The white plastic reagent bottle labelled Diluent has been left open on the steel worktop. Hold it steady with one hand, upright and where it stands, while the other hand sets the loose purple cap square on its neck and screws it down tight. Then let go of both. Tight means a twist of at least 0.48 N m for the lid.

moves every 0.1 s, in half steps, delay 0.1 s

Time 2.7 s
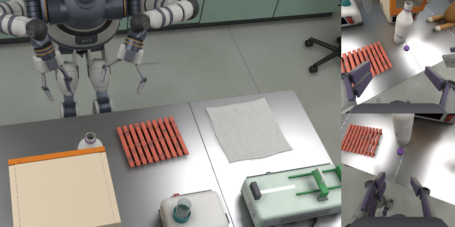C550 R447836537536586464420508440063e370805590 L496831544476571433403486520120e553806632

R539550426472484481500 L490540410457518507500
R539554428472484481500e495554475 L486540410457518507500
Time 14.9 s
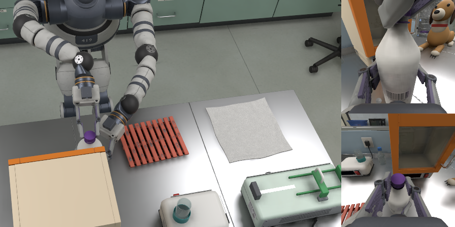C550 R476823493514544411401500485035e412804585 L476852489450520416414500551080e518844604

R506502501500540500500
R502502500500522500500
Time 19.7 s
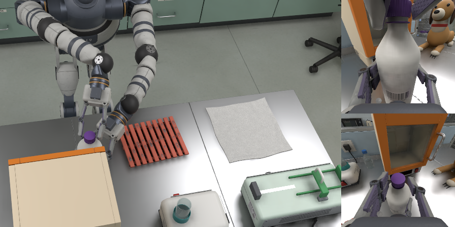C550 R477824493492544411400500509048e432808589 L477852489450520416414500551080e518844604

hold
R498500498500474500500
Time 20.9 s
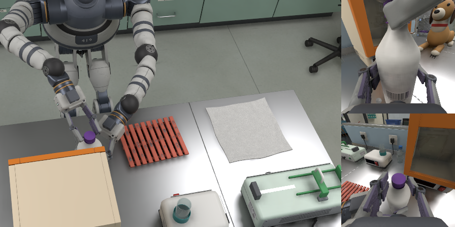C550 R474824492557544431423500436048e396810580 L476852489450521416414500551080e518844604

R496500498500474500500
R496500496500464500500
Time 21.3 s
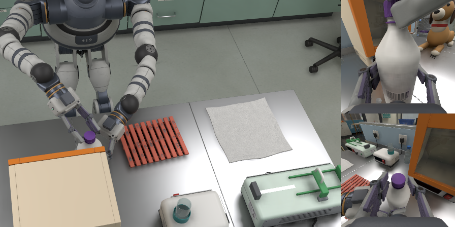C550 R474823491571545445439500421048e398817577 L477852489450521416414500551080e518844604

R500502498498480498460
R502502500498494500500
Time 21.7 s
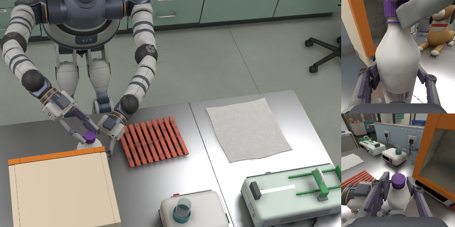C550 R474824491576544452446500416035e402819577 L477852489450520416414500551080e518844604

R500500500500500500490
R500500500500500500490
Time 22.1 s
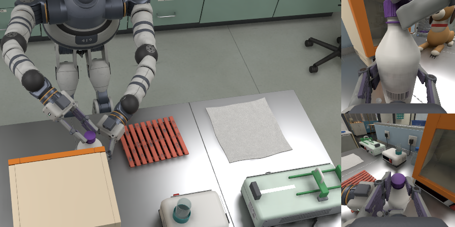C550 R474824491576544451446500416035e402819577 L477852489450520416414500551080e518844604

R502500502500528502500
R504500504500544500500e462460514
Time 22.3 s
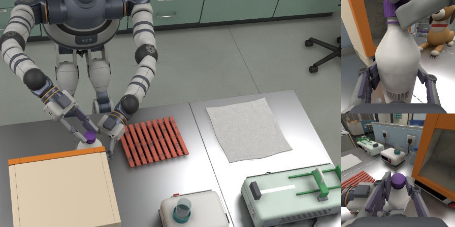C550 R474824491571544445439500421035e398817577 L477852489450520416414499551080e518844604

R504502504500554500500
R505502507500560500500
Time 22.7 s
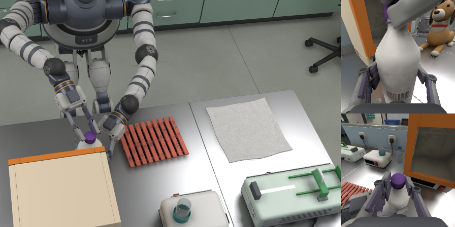C550 R475824492545544422414500449035e400805583 L477852489450520416414500551080e519844604

R506502503502564500500
R506502501502564500500
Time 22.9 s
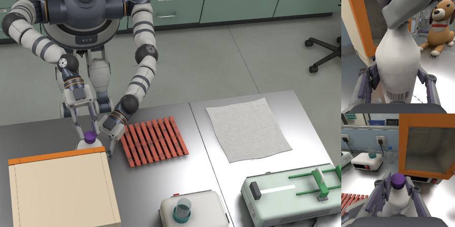C550 R475824493528544415405500468035e408802585 L477852489450520416414500551080e519844604

R506502499500564500513
R506502501500552500500
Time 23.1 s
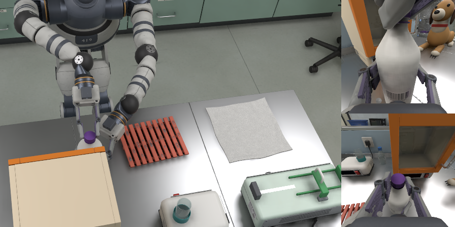C550 R476824493509544411401500489035e419802587 L477852489450520416414500551080e518844604

R504502500500540500500
R504502500500522500500
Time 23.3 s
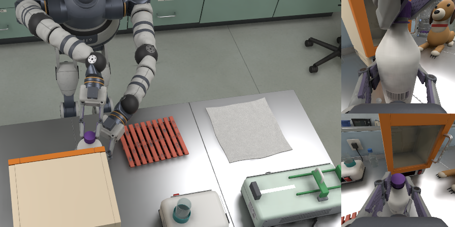C550 R476824493496544410400500504038e428806589 L476852489450520416414500551080e518844604

hold
R502500500500502500500
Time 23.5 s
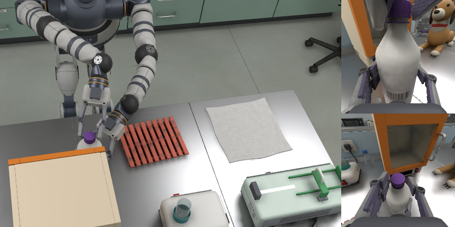C550 R477824493492544411400500508048e432808590 L476852489450520416414500551080e518844604

hold
hold
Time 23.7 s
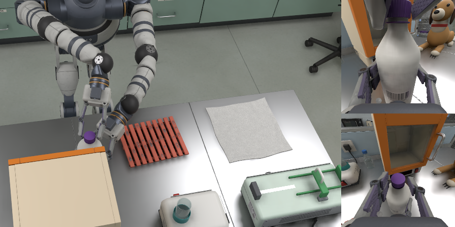C550 R477824493492544411400500509048e432808590 L476852489450520416414500551080e518844604

hold
hold
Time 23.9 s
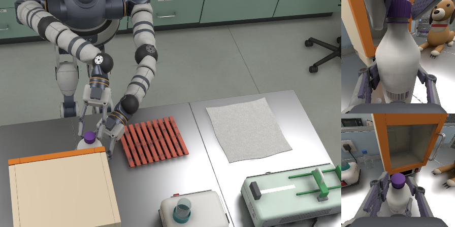C550 R477824493492544411400500509048e432808590 L476852489450520416414500551080e518844604

R496500498500474500500
R492500497500444500500e370452477
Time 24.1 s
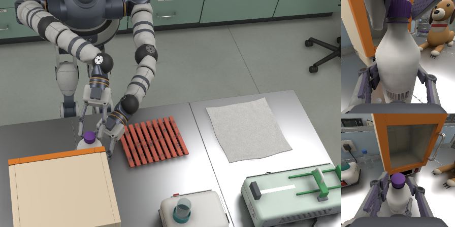C550 R477824492496544410400499504048e429806589 L477852489450520416414500551080e518844604

R486502500502418498500e329464468
R490502503502408498500e339504467
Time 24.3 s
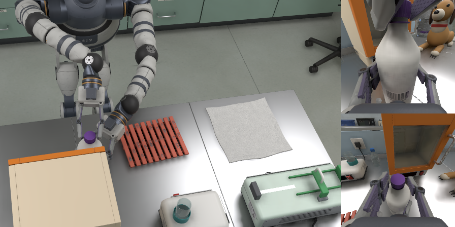C550 R476824492518544412402499480048e414802586 L476852489450520416414500551080e519844604

R494496499500412498500e373540467
R493496495498418498500
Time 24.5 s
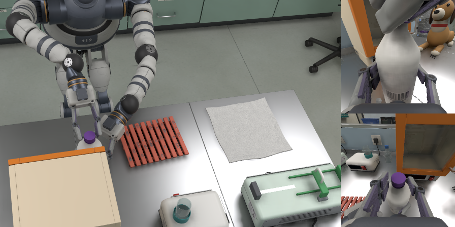C550 R475824492542545421412500452048e401804583 L477852489450520416414500551080e518844604

R491496493498426498500
R491494491498432498500
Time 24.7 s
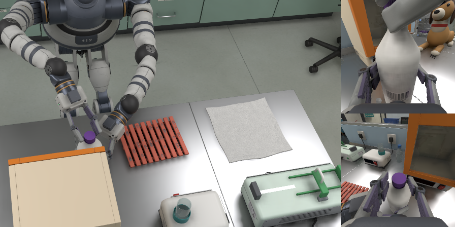C550 R474824492560545434426500433048e396812580 L477852489450521416414500551080e518844604

R495498495498442498460
R498500498498464498460
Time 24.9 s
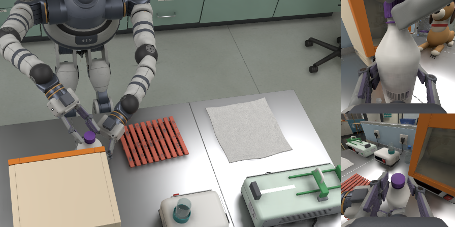C550 R473823491572545447441500419048e399818577 L476852489450521416414500551080e518844604

R502502500500486498460
R502500500500498498500
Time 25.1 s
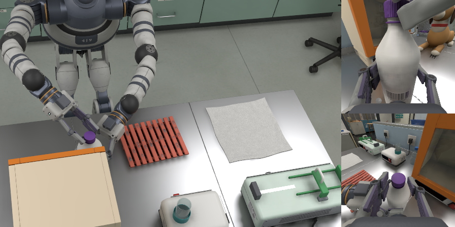C550 R473824491576544452446500416035e402819577 L477852489450521416414500551080e518844604

R500502500500500500490
R500502500500500500490
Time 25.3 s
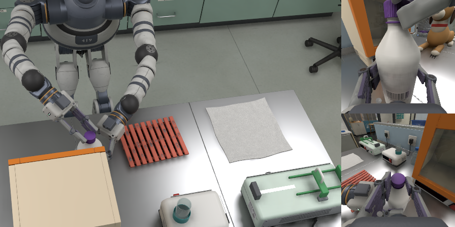C550 R473824491576544452446500416035e401819577 L477852489450520416414500551080e518844604

R500500498500506500490
R502500500500520500500
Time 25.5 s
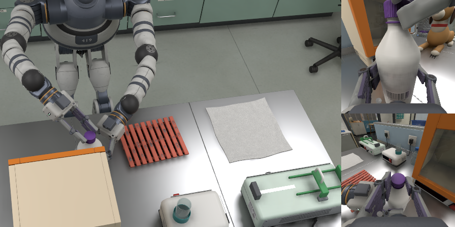C550 R474824491575544451445500416035e401819577 L477852489450520416414500551080e518844604

R504500502500536500500
R504502504500550500500
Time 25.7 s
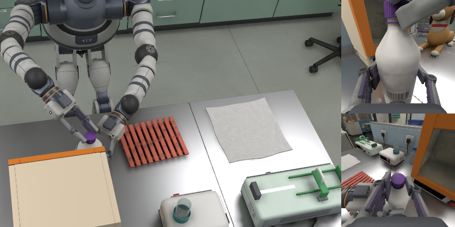C550 R474824491569544442436500423035e397816578 L477852489450520416414499551080e518844604

R505502507500556500500e501432528
R505504507502560500500
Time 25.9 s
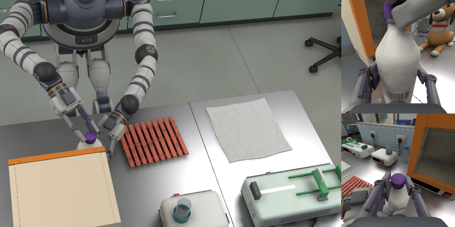C550 R474824492557544431423500436035e396809581 L477852489450520416414499551080e519844604

R505504505502562500500
R506504503502562500500
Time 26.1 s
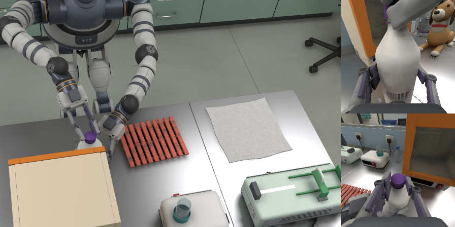C550 R475824492542544420411499454035e402803584 L477852489450520416414500551080e519844604

R506504501502562498500
R506502499500564498500
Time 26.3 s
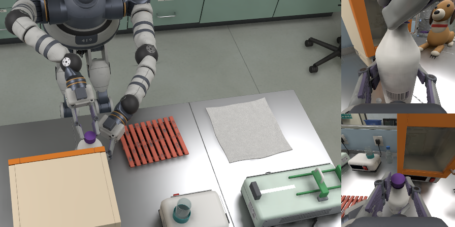C550 R476824493525544414404500472035e411800587 L477852489450520416414500551080e518844604

R506502499500560498500
R506502501500550500500
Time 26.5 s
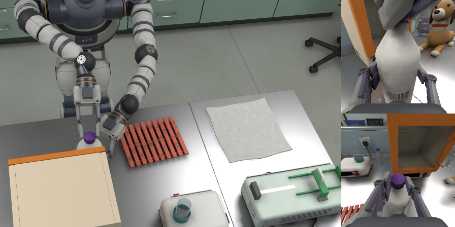C550 R476824493507544410400500492035e422801589 L477852489450520416414500551080e518844604

R504502500500536498500
hold
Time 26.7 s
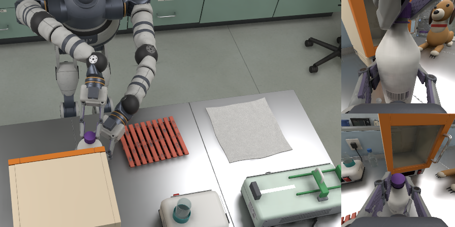C550 R477824493496544410400499504035e430805590 L477852489449520416415499552080e518844604

hold
hold
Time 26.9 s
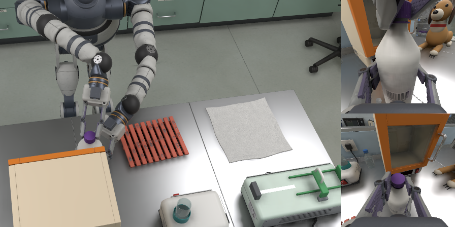C550 R477824493494544410400499507035e431806590 L477852490449521417415500552080e518844604

R502502498500512498500
R502502498500518498500
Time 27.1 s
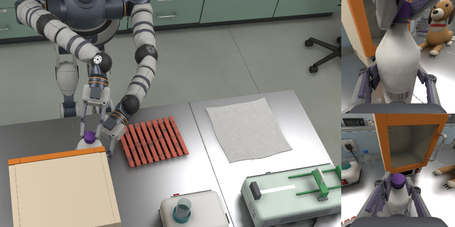C550 R477824493493544411400499508035e432807590 L477852490449521417415499552080e518844604

R502504500498518498500
R500504500498510498500
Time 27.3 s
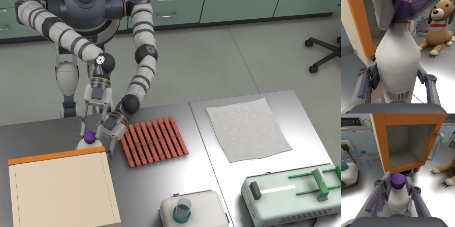C550 R477824493488544411401500513035e437811591 L477852490448521417415499552080e518844604

hold
hold
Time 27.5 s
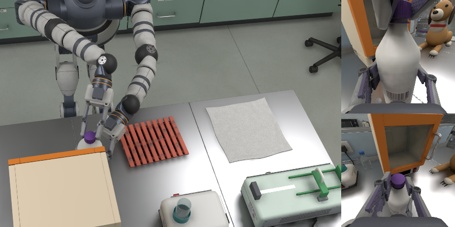C550 R477824493487544411401500514035e438811591 L477852490449521417415499552080e518844604

hold
R500500500500500500500 L500500500500500500500
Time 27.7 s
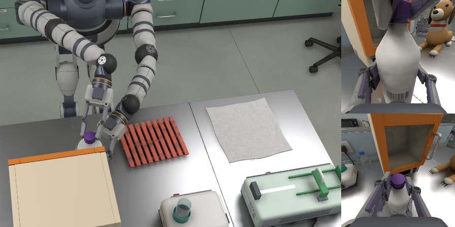C550 R477824493487544411401500514035e438811591 L477852490449521417415499552080e518844604

hold
hold
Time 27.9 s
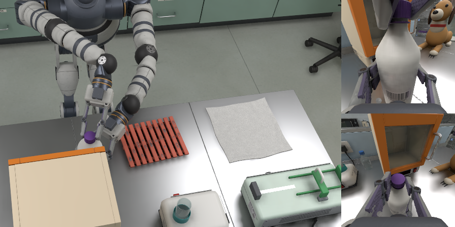C550 R477824493488544411401500514035e438811591 L477852490448521417415499553080e518844604

hold
hold
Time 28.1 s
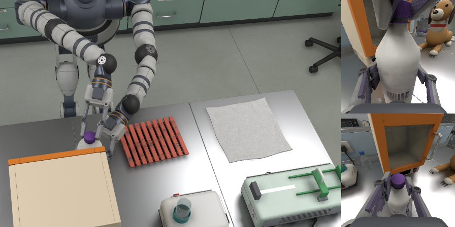C550 R477824493488544411401500514035e438811591 L477852490448521417415499553080e518844604

hold
hold
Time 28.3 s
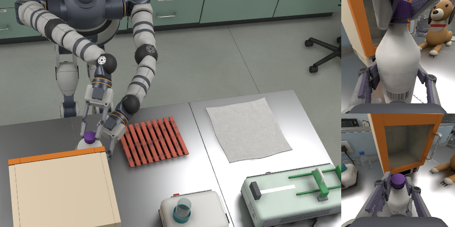C550 R477824493488544411401500514035e438811591 L477852490448521417415499553080e518844604

hold
hold
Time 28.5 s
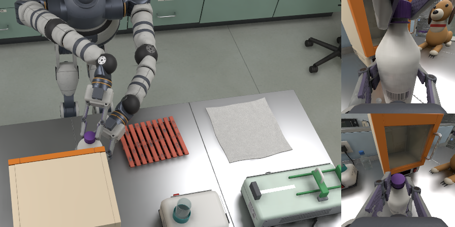C550 R477824493488544411401500514035e438811591 L477852490448521417415499553080e518844604

R500500500500500500519 L500500500500500500521
hold
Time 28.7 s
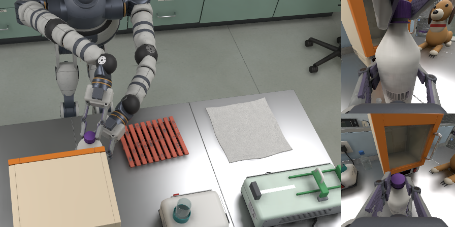C550 R477824493488544411401500514035e438811591 L477852490448521417415499553080e518844604

hold
hold
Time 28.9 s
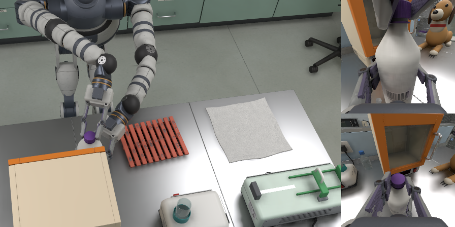C550 R477824493488544411401500514036e438811591 L476852490448521417415499553092e518844604

hold
hold
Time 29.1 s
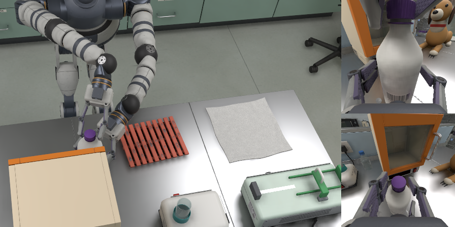C550 R477823493488544411401500514054e438811591 L476852490448521417415499553101e518844604

R501496512500502500516 L509496509498496498520
R502486532500504498500 L523496531
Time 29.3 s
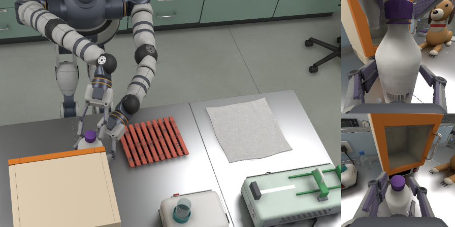C550 R477823493487544411401500514065e438811591 L477851490449521416414499552111e520844604

R502474553 L534496554
R498466572 L543494578
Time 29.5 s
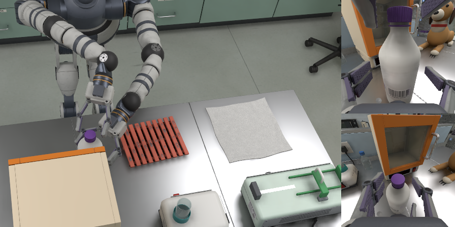C550 R477821498487543411401500515070e435805593 L480851494451520415414501550120e530842607

R489462579 L548490588e614422558
R483462577 L548486588e601442562
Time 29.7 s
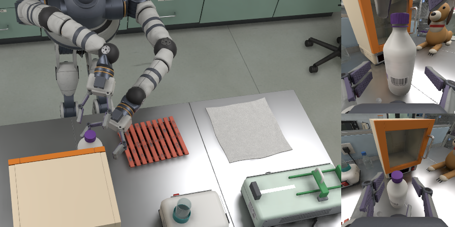C550 R477818505487543411401501515070e430797596 L485850502451520415413501550120e541834612

R482464570 L542482584
R481468560 L534478572
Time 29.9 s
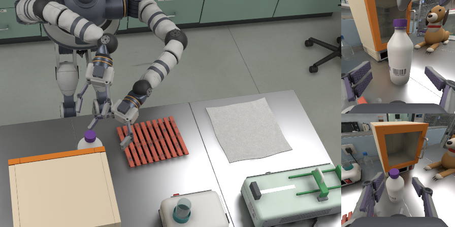C550 R475814512487543411401501515070e426791600 L490848509451520415414500550120e550832617

R482470552e465466520 L529476562502502500500
R485478539e473482509 L517478544
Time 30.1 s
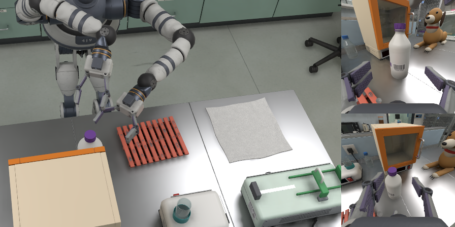C550 R473811517487543411401501515070e422787602 L493846516451521415414500550120e556833622

L508488521
hold
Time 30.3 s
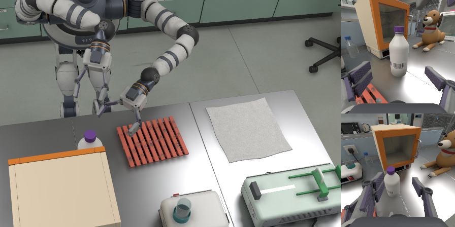C550 R472810520487543411401501515070e420786602 L494844518450521416414500551120e558832624

hold
hold
